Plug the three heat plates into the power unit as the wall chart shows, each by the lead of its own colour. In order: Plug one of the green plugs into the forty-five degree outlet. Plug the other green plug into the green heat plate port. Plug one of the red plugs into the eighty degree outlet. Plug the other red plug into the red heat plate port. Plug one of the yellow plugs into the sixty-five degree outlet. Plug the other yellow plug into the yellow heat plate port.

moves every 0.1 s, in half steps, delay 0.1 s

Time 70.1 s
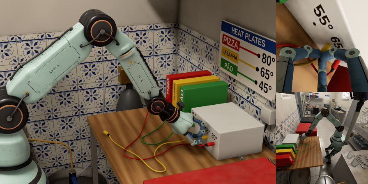C522 R560689609570569521557464426001t500490632i503502628m491506633e470574577

hold
R502500499
R497500499
hold
Rt500512491i491494492m516490486
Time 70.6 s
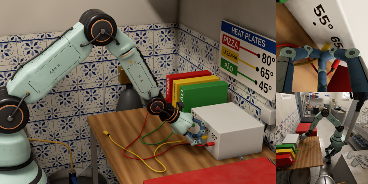C522 R559689609570568521557464426001t500490633i503502629m491506634e470574577

Rt500512492i491495493m515490487
hold
Rt500511492
R500500500t500507494i496497496m510493491
R503500501t500499498i504502501m501498496
R500500500t500493499i510505503m495502498
R496498499t500492500i510506504m494502500
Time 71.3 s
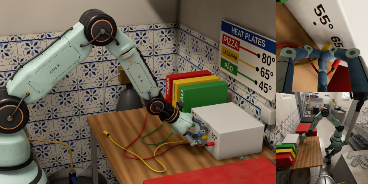C522 R559689609570568521557464426002t500490633i504503629m491506633e470574577

R488490495t500493501m493503501
R484484495t500498501m497501501
R472480492500498500500i502501500
R463478491500494500500t500501500
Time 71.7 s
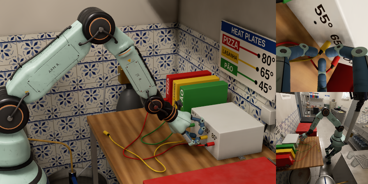C522 R557687608570568521557464426018t500482633i514508633m485509633e468572576

R456480495499484503500
R450482501499472503500
R447488506499466503500
R445492513499464503500
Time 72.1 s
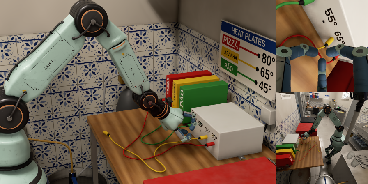C522 R548683607567569529566464434018t500483633i515509632m485509633e463565573

R447498519499464503500
R446500521499464503500
R447502523499462503500
R448500523499462503500
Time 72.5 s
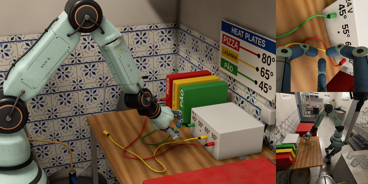C522 R535682611556570544581464454018t500483633i515509632m485509633e460562570

R448502523497462503500
R448502523497462503500
R447502523497462503500
R447500523499464503500
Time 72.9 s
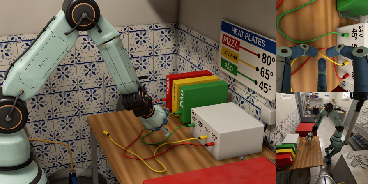C522 R523682617540572557591465480018t500483633i515509632m485509633e458560568

R448500523499464503500
R448502523498462501500
R448502523498462501500
R447502523496462501500
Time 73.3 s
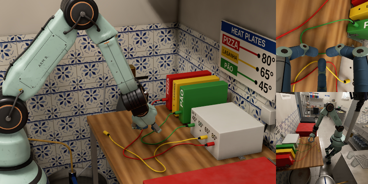C522 R511682622522573564594466506018t500483633i515509632m485509633e457559569

R447500523496464501500
R447500523498464501500
R448504521498462501500
R448508521496462501500
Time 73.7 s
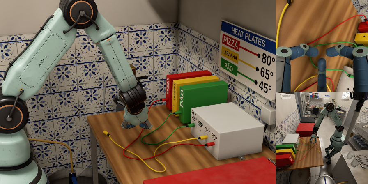C522 R499682627504575566589466532018t500483633i515509632m485509633e456559570

R450512520496464501500
R448516521498464501500
R449520518498464501500
R452524515497464499500
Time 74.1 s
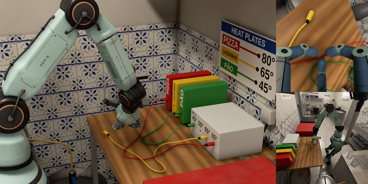C522 R487685631486576563576468556018t500483633i515509632m485509633e457561574

R456526514497466499500
R462524512498472501500
R468522510498480501500
R473520509500488500500
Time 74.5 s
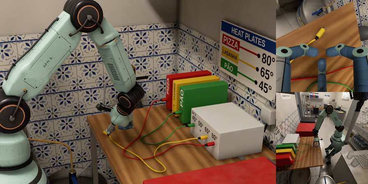C522 R476690634471577556559468574018t500483633i515509632m485509633e459564579

R485512505
hold
hold
R495504506500496500500
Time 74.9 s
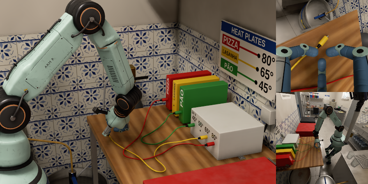C522 R473693635468577555555468577018t500483633i515509632m485509633e460566581

R492510513500492500500
R488518521500488500500
R485524524500486500500
R487524519500488500500
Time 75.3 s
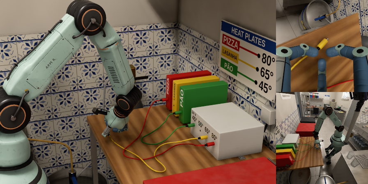C522 R471695637465577553551468580018t500483633i515509632m485509633e461568583

R494520513
R497518505500498500500
R498516501
R500512500
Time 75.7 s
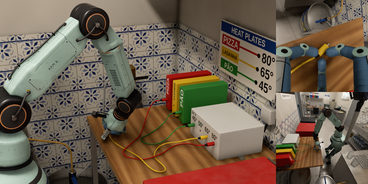C522 R469699640462577551546468583018t500483633i515509632m485509633e463572587

R502508499
R503508501t500505500i496497500m504497500
hold
Ri496497500m504496500
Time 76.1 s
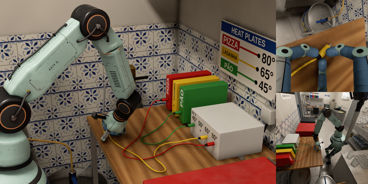C522 R469700640462578550546469583016t500485632i514508633m487509633e463573587

Rt500504501i496498500m504496500
R499506503t500501499i497498498m502497498
Rt500502498i495498497m504497496
hold
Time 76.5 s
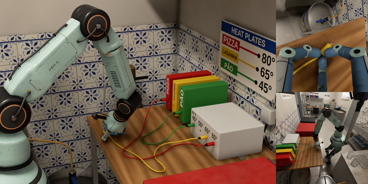C522 R469701640462578551546469583009t500489633i512507633m490507633e463573587

Ri497498499
hold
R501502502t500502498m503497497
R501500502t500503498i497498500m504497497
R498496501t500504497i497498499m505496496
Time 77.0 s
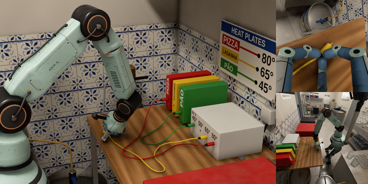C522 R469701640462578550546469583007t500489632i510505630m490507632e463573587

R498492501
R500482500t500506497i493496496m507495495
R500474500i493496496m508495494
R500464500t500506496i494497496m509494493
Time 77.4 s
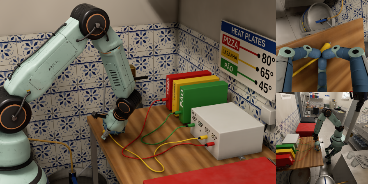C522 R469699640462577551546468583004t500489632i508504630m491506632e462571587

R500458500t500507496i495497497m509493493
R500472500
R500490500
hold
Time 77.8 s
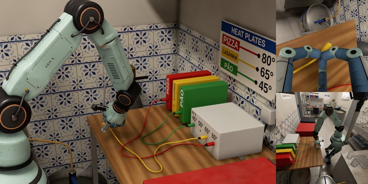C522 R469691640462578551546468583002t500490632i505503628m491507632e458566584

hold
R506492506500506500500
R514486512500516500500
R523480518500524500500
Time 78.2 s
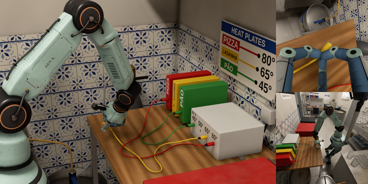C522 R469690641463577551548469582002t500490632i505503629m491507632e458566584

R526478521500530500500
R528478523502534499500
R529480524502536499500
R529482524500536500500
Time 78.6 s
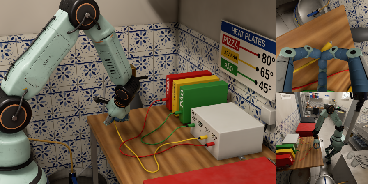C522 R475686646475577558564468570002t500490632i505503629m491507632e455563583

R531484526500534500500
R532488528502534499500
R532492528502536499500
R534494527502536499500t500508495i494497497m510492492
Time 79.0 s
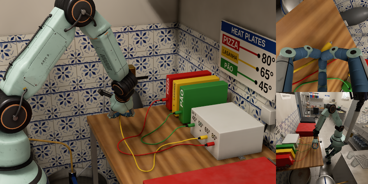C522 R482683652491577563580468550002t500490632i505503629m491507632e452560583

R534496527502534499500t500509494i493496495m512492490
R534498527500534500500t500508495i495497497m510493492
R534498527500536500500
R532498528502536499500i494497497
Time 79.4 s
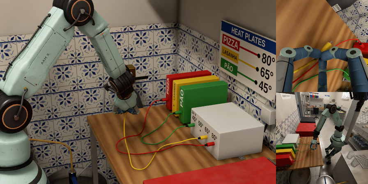C522 R490682658508577563591468527001t500490632i505503629m492507633e450561586

R532500528502534499500t500509494i493496495m511492490
R534500527501534497500t500508494i494496496m511492491
R534498527501534497500
R533498525500536500500t500509494i492495495m512491490
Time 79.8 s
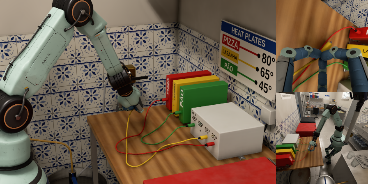C522 R498682664525576560595468502001t500490633i505503629m491507633e449562590

R531500526500534500500t500511492i490494493m514490488
R528500523502530499500
R528500521502528499500t500509494i493496496m511492491
R525502519502528499500i494496496
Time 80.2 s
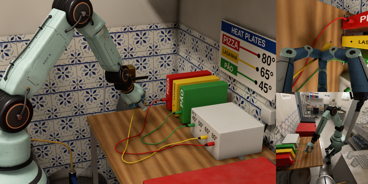C522 R505682669538576552592468479001t500490633i504503629m492507633e448565595

R525504519500528500500
R525504519500528500500
R528506523501530497500
R531508524501534497500
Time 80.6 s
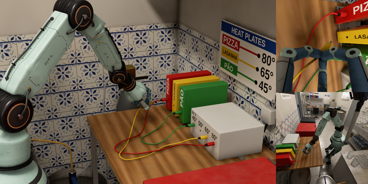C522 R511683673548576544586468461001t500490633i504503630m492507634e448568600

R533510523500534500500i493496495m512492490
R532512521500536500500i494496496m511492491
R531514519500534500500
R532512515500530500500i493496495m512491490
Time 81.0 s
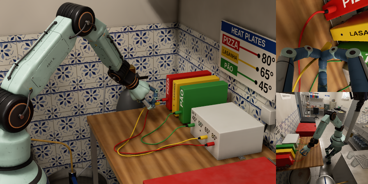C522 R518685678558576530573467440001t500490633i504503630m492507634e449575608

R531512513500522500500m511492491
R531510513502512499500
R521506508501506497500
R509502501
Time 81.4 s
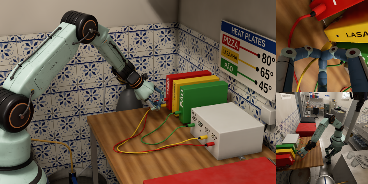C522 R525688681562576520562468429001t500490633i504503630m492507634e451583613

R503500501
hold
hold
R504500501500502500500t500511492i491495493m514490488
